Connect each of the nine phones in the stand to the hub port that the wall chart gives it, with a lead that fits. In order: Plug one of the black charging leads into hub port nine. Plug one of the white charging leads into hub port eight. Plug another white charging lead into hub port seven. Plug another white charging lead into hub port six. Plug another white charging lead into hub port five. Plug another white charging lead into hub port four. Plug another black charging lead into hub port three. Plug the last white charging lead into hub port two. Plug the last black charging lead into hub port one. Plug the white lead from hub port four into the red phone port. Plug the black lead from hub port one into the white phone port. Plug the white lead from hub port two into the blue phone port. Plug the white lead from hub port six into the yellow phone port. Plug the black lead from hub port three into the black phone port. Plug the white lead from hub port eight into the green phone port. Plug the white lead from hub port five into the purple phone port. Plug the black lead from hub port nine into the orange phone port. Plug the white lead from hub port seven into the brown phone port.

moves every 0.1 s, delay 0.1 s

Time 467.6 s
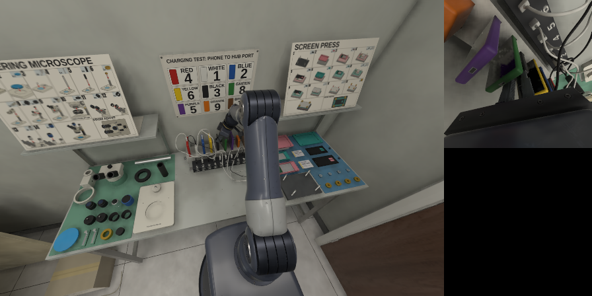C549 R495659407459591509478500402016e526557333 E488548

R501491499
R503477498500500501500
R508469497500500498500
R514472496499500493500
R515480491498500490500
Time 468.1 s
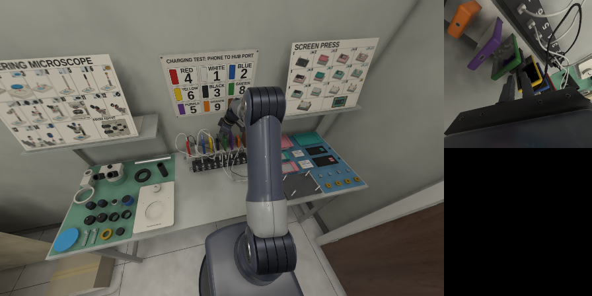C549 R498649406462592509478501402016e526553329 E488548

R512487483498499489500
R512493471499497485500
R517495461499496480500
R522497455499496477500
R525502454499495475500
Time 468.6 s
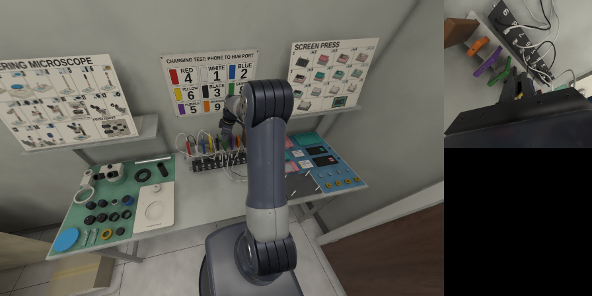C549 R506644392490599506482504402016e524544319 E488548

R527507456498495475500
R527510458498496475500
R527516462498496474500
R527526469498495474500
R526534475498495475500
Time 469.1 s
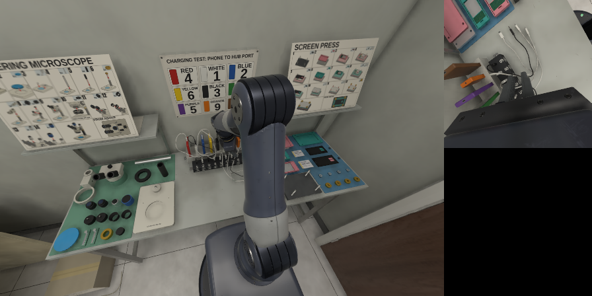C549 R520651370537593504494507400016e519538308 E488548

R525537477499496476500
R525539477499496475500
R524538478499495475500
R524536480498495476500
R523535484498496476500
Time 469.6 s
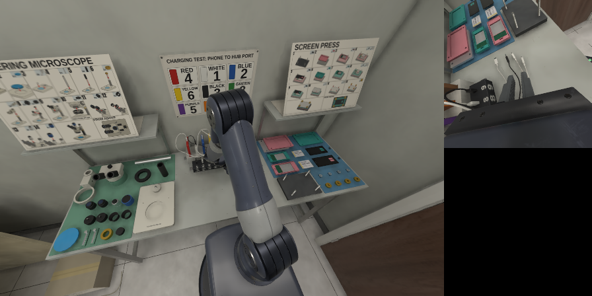C549 R534672358574566507506505400016e505552323 E488548

R520531490499496478500
R515522497500497483500
R510513499500498490500
hold
hold
